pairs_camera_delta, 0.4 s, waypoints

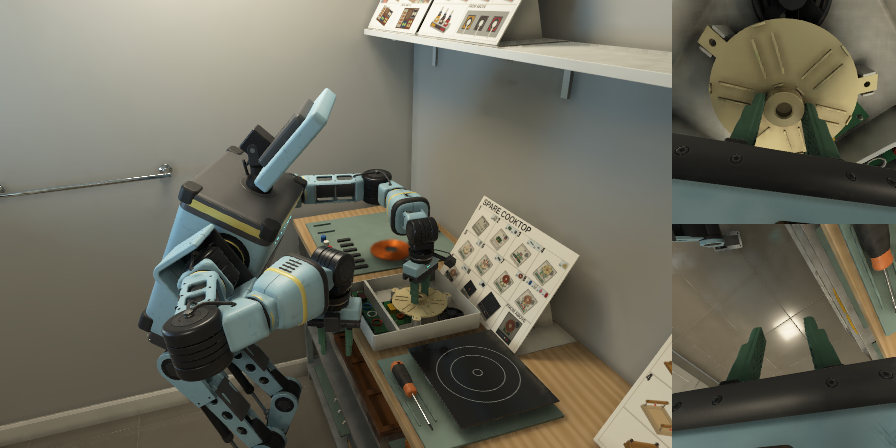R 1 272 1097, 4 90 43, 99 2 -12, 44. L 242 207 1449, 4 91 42, -67 33 -66, 41. Base. Camera 855, -4 -91 -42

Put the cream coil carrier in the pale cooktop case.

R: position x=+0 y=+0 z=+0 | L: position x=+0 y=+1 z=+0 grip=+13 | base forward=+0 left=+0 turn_left=+0.0
